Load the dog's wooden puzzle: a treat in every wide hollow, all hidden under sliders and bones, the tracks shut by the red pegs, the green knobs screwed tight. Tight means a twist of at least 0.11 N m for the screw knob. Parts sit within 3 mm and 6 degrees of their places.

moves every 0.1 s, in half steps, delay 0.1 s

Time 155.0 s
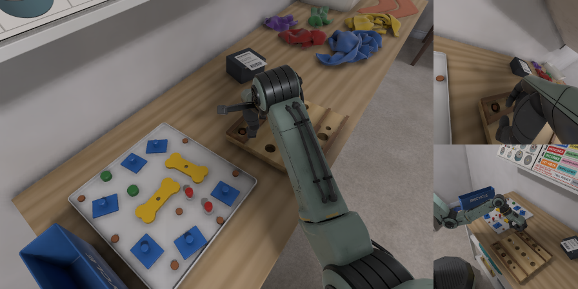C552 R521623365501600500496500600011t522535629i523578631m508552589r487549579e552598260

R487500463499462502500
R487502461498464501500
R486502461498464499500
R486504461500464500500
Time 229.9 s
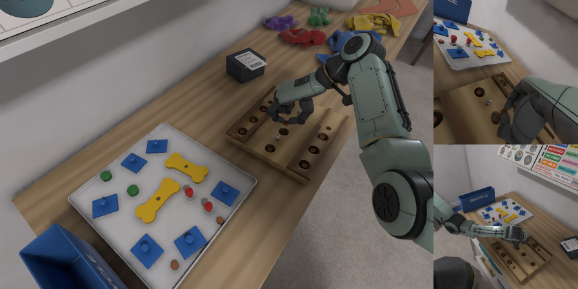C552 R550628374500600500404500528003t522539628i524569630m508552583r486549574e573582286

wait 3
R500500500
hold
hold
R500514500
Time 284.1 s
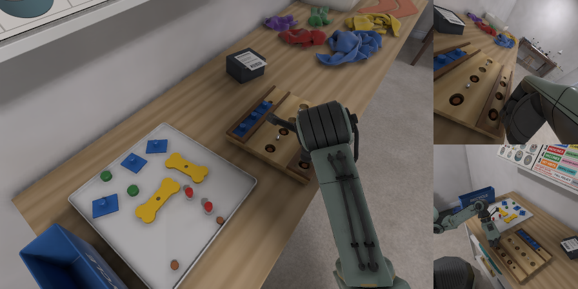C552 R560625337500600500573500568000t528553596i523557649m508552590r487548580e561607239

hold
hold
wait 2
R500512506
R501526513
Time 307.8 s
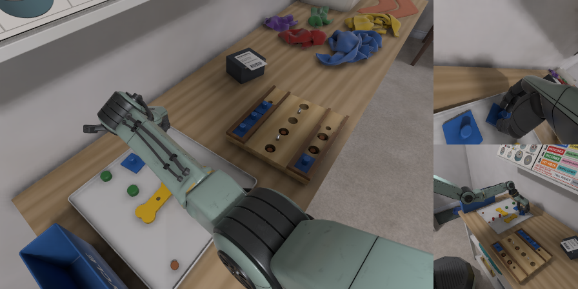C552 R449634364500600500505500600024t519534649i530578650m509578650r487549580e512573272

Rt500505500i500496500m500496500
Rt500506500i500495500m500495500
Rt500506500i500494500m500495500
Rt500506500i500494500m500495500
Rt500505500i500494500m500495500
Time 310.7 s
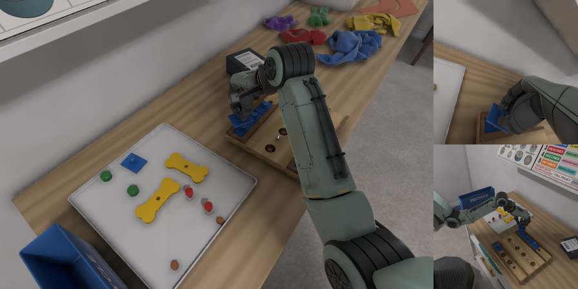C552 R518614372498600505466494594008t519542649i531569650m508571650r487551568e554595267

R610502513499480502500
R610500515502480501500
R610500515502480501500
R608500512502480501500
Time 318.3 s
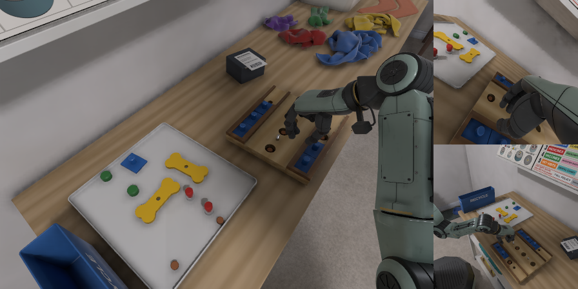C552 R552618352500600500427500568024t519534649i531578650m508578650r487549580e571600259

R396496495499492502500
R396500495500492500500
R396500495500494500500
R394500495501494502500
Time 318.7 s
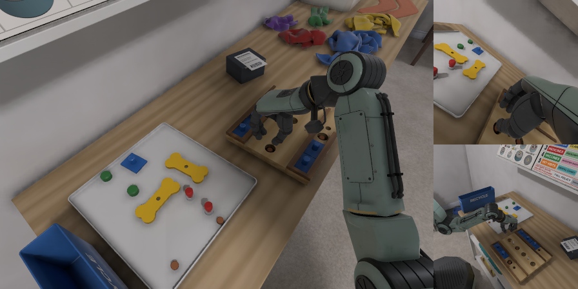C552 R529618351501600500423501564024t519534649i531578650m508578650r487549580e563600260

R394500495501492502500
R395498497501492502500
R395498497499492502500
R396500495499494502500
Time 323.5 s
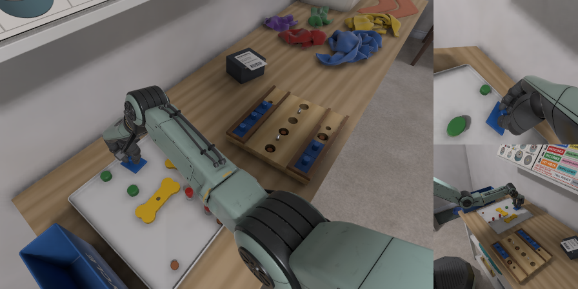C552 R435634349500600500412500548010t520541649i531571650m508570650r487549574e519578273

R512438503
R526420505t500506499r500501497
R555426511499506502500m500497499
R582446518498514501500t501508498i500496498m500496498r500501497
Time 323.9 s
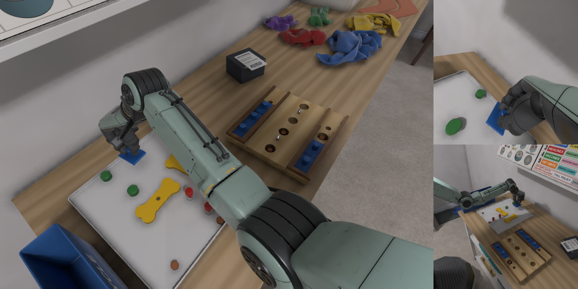C552 R437622349500600500413500548010t519541648i531571650m508570650r487550571e520578273

R598470522496524499500
R603484523498532499500r500501498
R604496521498536499500i499496499
R604500521496536499500
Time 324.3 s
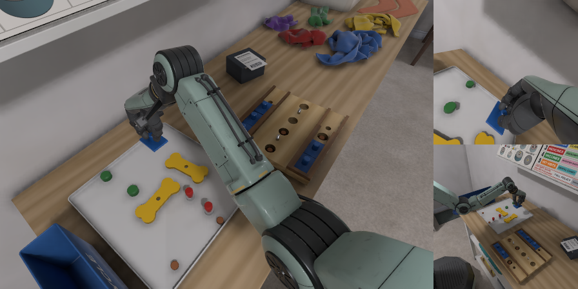C552 R457614353498600500422499562009t520542649i531571649m509570650r487551568e530585271

R606502522496536501500
R606502522498536501500
R605502524498536499500
R603500523498536499500
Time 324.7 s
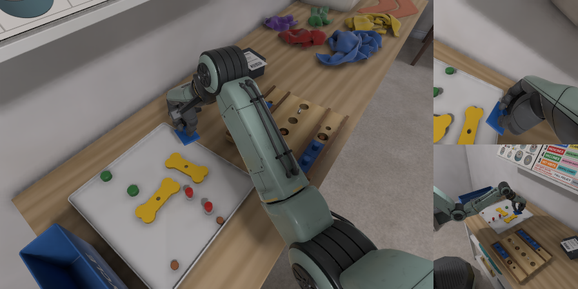C552 R480614358496600499442499581009t520542649i531571650m509570650r487551568e540592267

R604502521498536499500
R604502521498536499500
R606502522498536499500
R606500522500536500500
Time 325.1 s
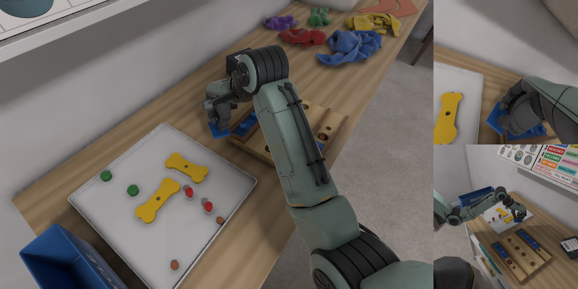C552 R503614363495600498466500594009t520542649i531571650m509570650r487551568e548595265

R606500522500538500500
R604500521499538502500
R602502521499536502500
R604502521500536500500
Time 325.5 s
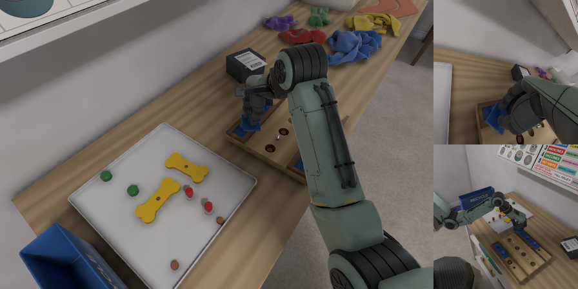C552 R526614367493600500493500600009t520542649i531571650m509570650r487551568e555597264

R604500521500536500500
R604500521500536500500
R602500521500536500500
R602500521500536500500
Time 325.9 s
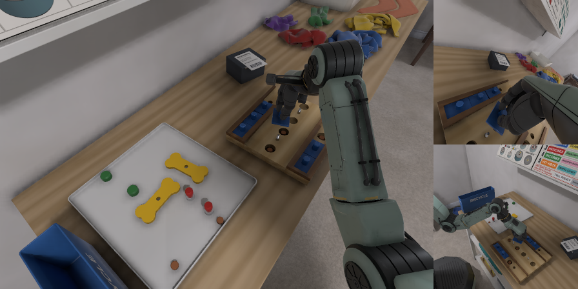C552 R549614372491600502520500598009t520542649i531571650m509570650r487551568e561597265

R604502521502536501500
R604504521502536501500
R602508521500534500500
R598512522501530498500
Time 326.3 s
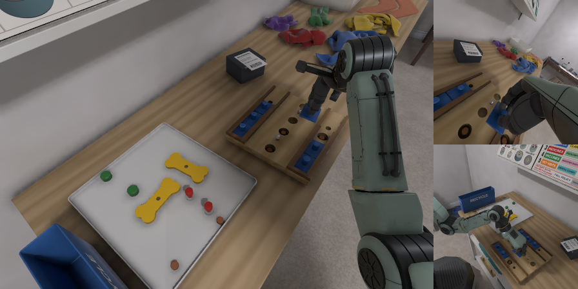C552 R571614377491599504546500589009t520542649i531571650m509570650r487551568e567596268

R582520518502520499500
R563526513502510499500
R537526508
R517520505
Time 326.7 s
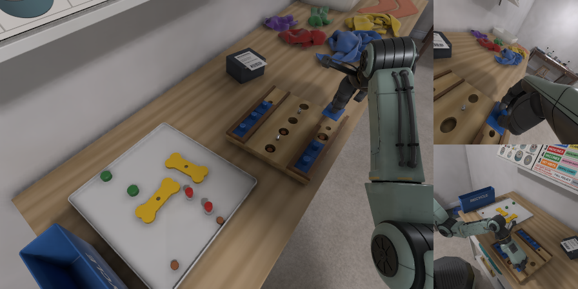C552 R590619380491599506560500580009t520542649i531571650m509570650r487551568e572594270

R506512500
hold
R500498500
hold
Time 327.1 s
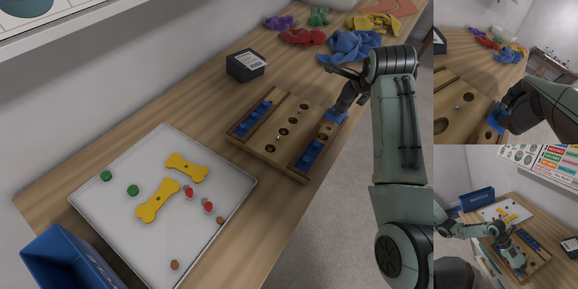C552 R592622381492599506560500580009t520542649i531571650m509570650r487551568e573594270

hold
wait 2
R500508500500498500500
R498518501500494500500
R498522501500492500500
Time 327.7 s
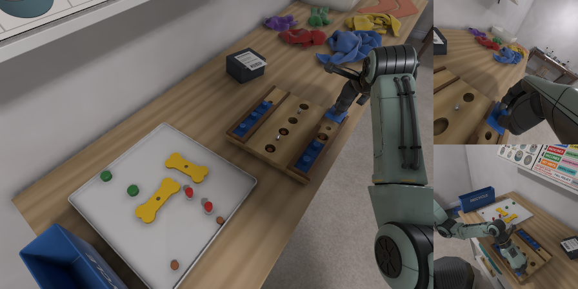C552 R592622381492599506559500581009t520542649i531571650m509570650r487551568e573594270

R498520499500494500500
R500514500
R501508498
R501504498
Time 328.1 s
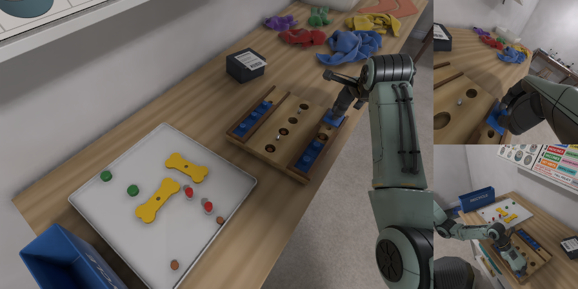C552 R592626381492599506556500583009t520542649i531571650m509570650r487551568e573595268

R501504498499500498500
R500504500496500493500
R497506503494498492500
R495508505492500492500t499507498m499497499r500501500
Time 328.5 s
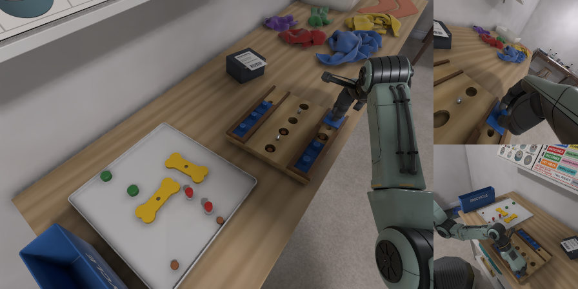C552 R592627381494600505556500583009t520542649i531571650m509570650r487551568e573595269

R495506503494500490500
R496502501496500493500
hold
R500500500500500500500
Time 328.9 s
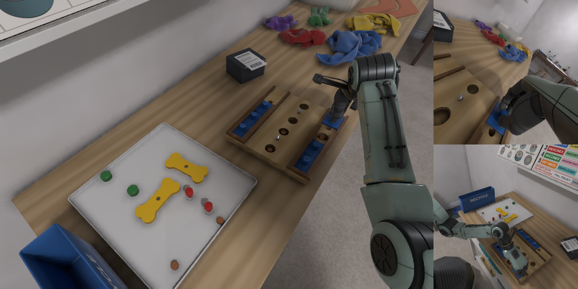C552 R591629381500600500555500583009t519542648i531571650m508570650r487552568e571594271

hold
R501500498
R494500492
R484500481
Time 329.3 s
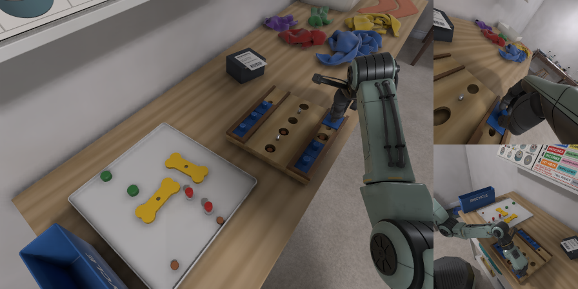C552 R591629381500600500555500583009t519542648i531571650m508570650r487552568e571594271

R469500463
R458498447
R457500445
R463500453
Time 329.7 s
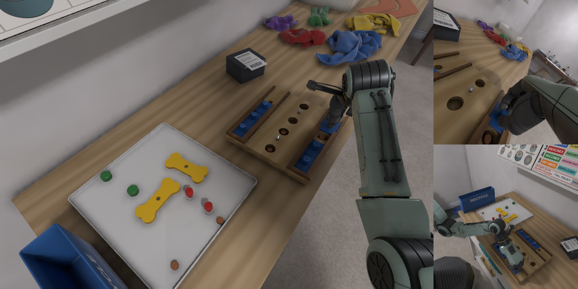C552 R585629374500600500555500583009t519542648i531571650m508570650r487552568e569598264

R473500468
R482500481
hold
R499500498
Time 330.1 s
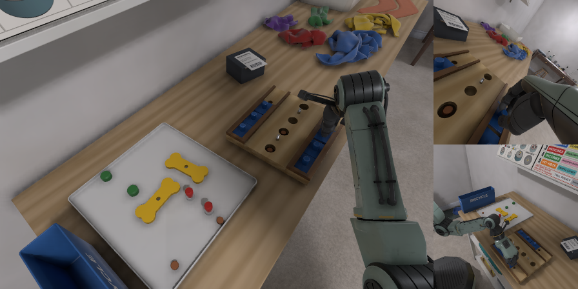C552 R579629366500600500556500583009t519542648i531571650m508570650r487552568e567601257

R500500500
hold
Rt501505498i499497499m500498499
Rt500502500i500499500m500499500
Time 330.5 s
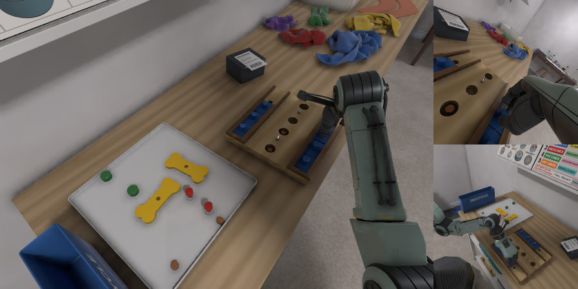C552 R579629366500600500556500583009t519542648i531571650m508570650r487552568e566601257

Rt500499500i500501500m500501500
hold
Rt500499500i500501500m500501500
Ri500501500m500502500
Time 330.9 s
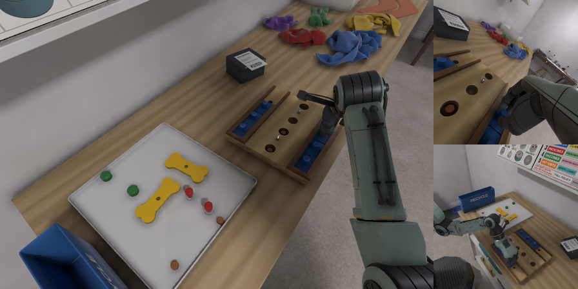C552 R579629366500600500556500583011t519541649i531572650m508571650r487552568e566601258

Rt500497500i500503500m500504500
Rt500494500i500506500m500508500r500498503
Ri500505500m500506500r500497507
Rr500497508
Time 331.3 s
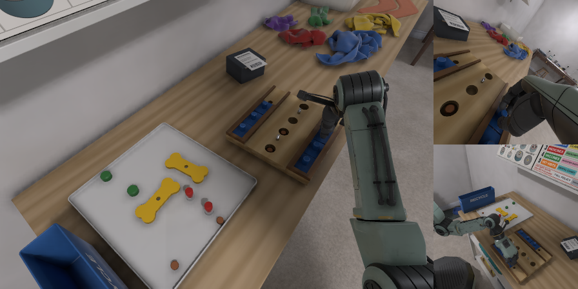C552 R579629366500600500555500583017t519538649i531575650m508575650r487552568e567601258

Rr500498508
Rm501500500
Rr500500503
Rr500500502
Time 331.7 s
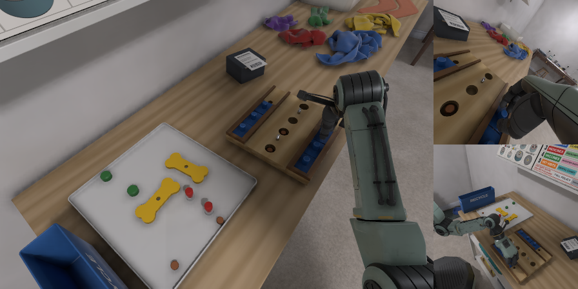C552 R579629366500600500555500583024t519534649i531578650m508578650r487548578e567601258

hold
Rt501500500
R500498500
R500486500
R500472500
R500466500
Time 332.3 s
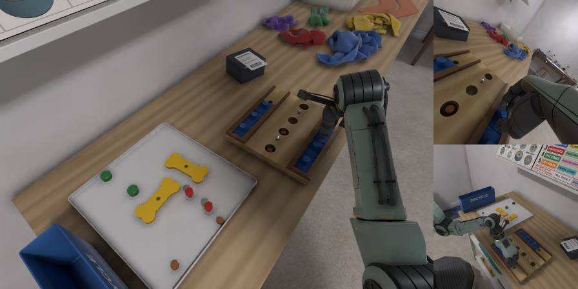C552 R579628366500600500555500583024t520534649i531578650m509578650r487548580e566601258

R500466500
R500480500
R500494500
hold
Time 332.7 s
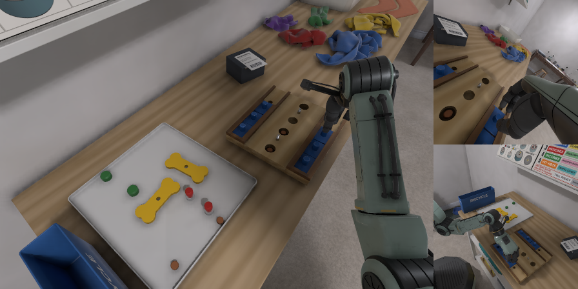C552 R579621366500600500555500583024t520534649i531578650m509578650r487548580e566600260

hold
Rt500499500i500502501m500499499
Rt499489502i498514503m499490493
Rt499472503i495529503m498476472
Rt500460500i492539499m499475452
Rt501466497i494532496m500485455
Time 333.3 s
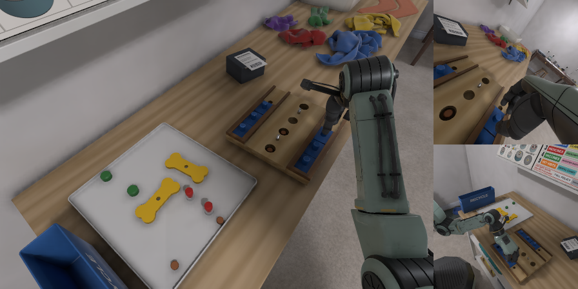C552 R579621366500600500555500583036t519524651i529592653m507567641r487548580e566600260

Rt501478496i493519495m501499470
Rm501501486
hold
Rm500499497
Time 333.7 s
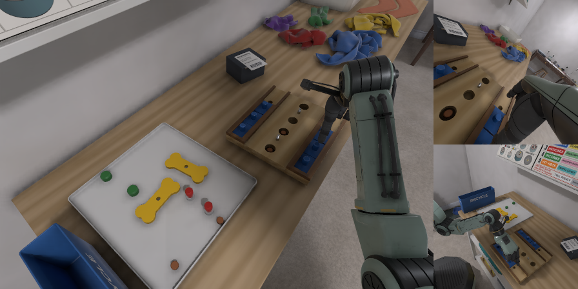C552 R579621366500600500555500583080t520488648i521621650m508553593r487548580e566600260

R495496495t500503501i500497500
R485486488500498500500t500507501i500493500
R467482475500490500500t500510501i500491500
R451486460500478500500t500511500i500493499
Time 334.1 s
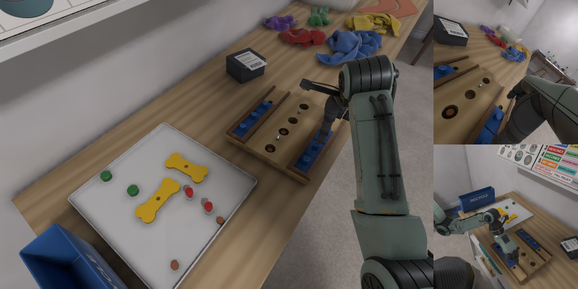C552 R577620365500600500555500584075t520490648i520617651m508552590r487548580e566600259

R444492454500468500500t500511500i500493500
R449494458500464500500t500511500i500491500
R454496461498464501500t500510499i500489496
R454498463498464501500t500510494i500490491
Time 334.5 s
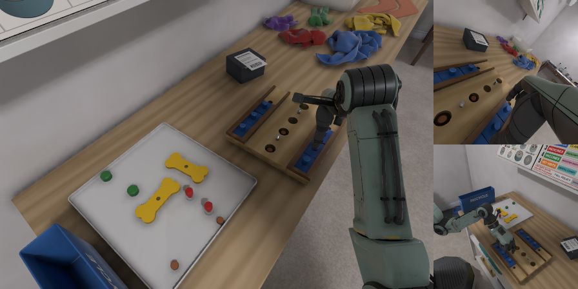C552 R566618356500600500536499593056t520504649i520607650m508552590r487548580e565603251

R454500463499464502500t501511487i501491486
R454500461499464502500t502510483i502492484
R454500461500462500500i502491489
R454500463500462500500t501506491i501491494
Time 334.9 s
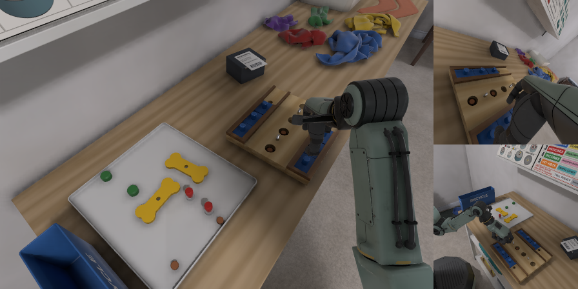C552 R556617347500600500509500600034t521519637i521592636m508552590r487548580e564605244

R454500463499464502500t500507496i501490499
R454502463498464501500t500510498i500495500
R454500463498464501500t500509499i500495500
R454500463499464502500i500497500
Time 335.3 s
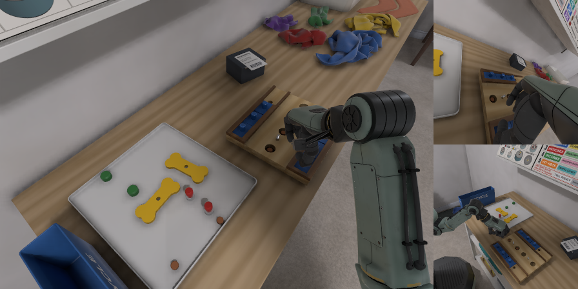C552 R546617339501600500481500598020t522527629i523582631m508552590r487548580e564607239

R454500463499464502500t500501500
R454500461499464502500t500500501i500498500
R454500461499464502500t500501501
R454500463498464499500t500499499i500498499
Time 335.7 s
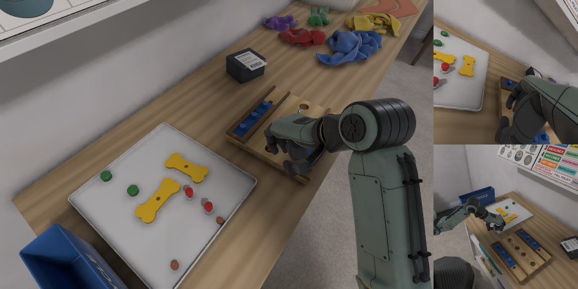C552 R536617331500600501455500589014t522532629i523579631m508552590r487548580e564608235

R454500463498464499500t501502498i501496498m500500497r500501498
R454500463499464502500t500500499i500499500m500501500r500501500
R454500463499464502500t500503500i500498500m500500499r500500499
R454500463498464501500t500501501i500502501m500500502r500499501
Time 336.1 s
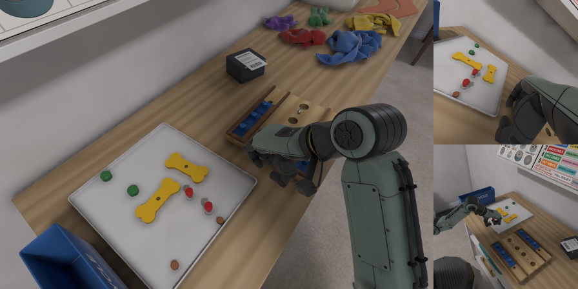C552 R525617322500600501432500574011t522534628i524576629m508552588r487549579e563608233

R456500463498464501500i500501500
R454500463499462502500r500500501
R454500463500464500500
R454500463498464499500
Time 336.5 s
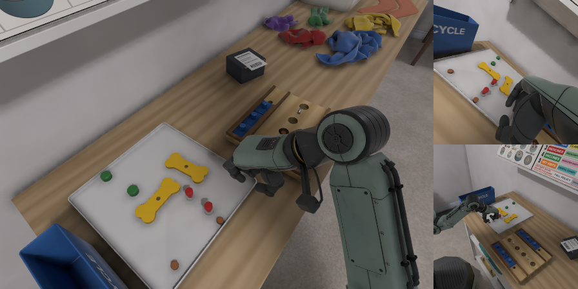C552 R515617314500600501414500552011t522535629i524578630m508552590r487548579e562608233

R454500463498464501500
R454500463499464502500
R456500463499464502500
R456498462498464501500
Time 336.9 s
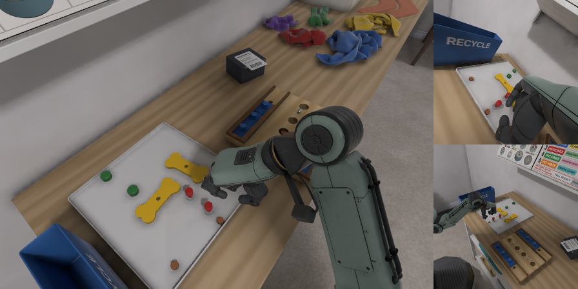C552 R505617306500600501404500526011t522535629i524578630m508552590r487548580e560607235

R454500463498464499500
R454500463500464500500
R454500463499464502500
R454502463498464501500
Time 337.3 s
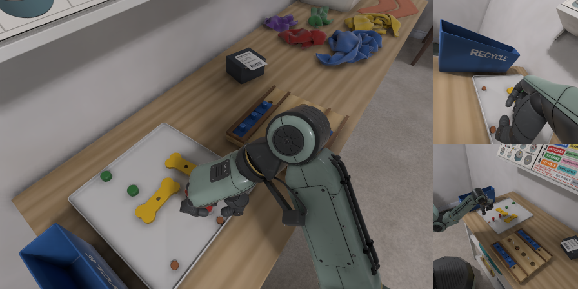C552 R495617298501600501400501499011t522535629i524578630m508552590r487548580e556607238

R454504463498464501500
R454508463499464502500
R454512461500464500500
R453516459498464499500
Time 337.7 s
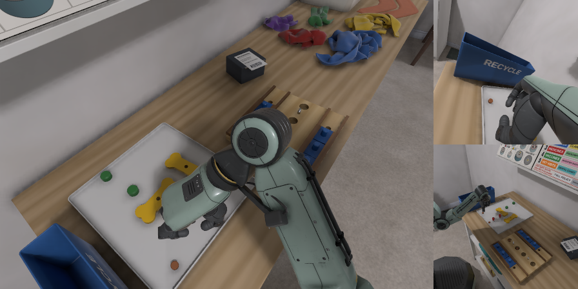C552 R485618289500600501404500471011t522535629i524578630m508552590r487548580e552605241

R452526462499470502500
R457538466499478502500
R470540473499488502500
R483532485499494502500
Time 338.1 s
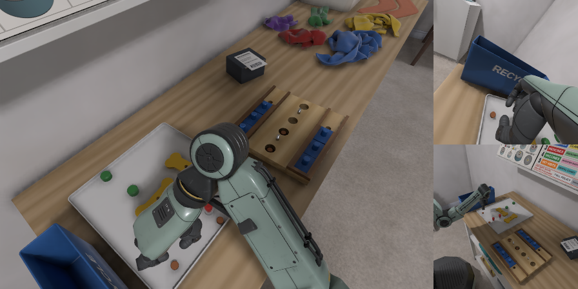C552 R474624281500600500413500450011t522535629i524578630m508552590r487548580e547604241

R495520495
hold
R499500502500502500500
hold
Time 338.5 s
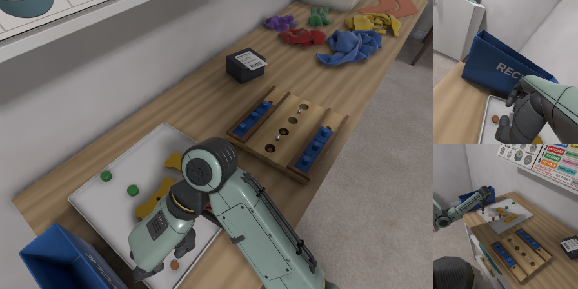C552 R472629279500600500415500447011t522535629i524578630m508552590r487548580e547605239

R500500500
hold
hold
hold
R500518500
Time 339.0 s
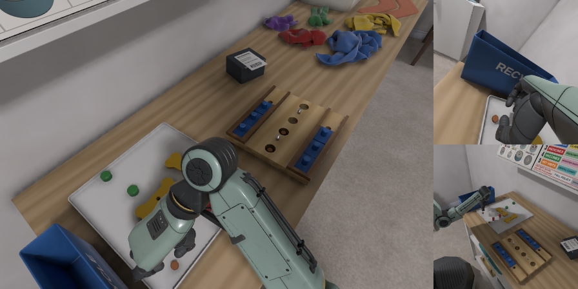C552 R472629279500600500415500448011t522535629i524578630m508552590r487548580e547605239

R499536502
R499548502
R500550500
R501540498
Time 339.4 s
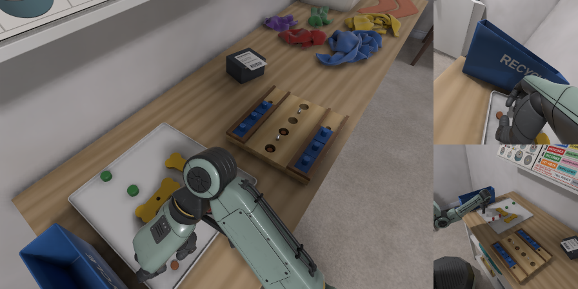C552 R472637279500600500415500448011t522535629i524578630m508552590r487548580e548605238

R500524500
R500510500
hold
hold
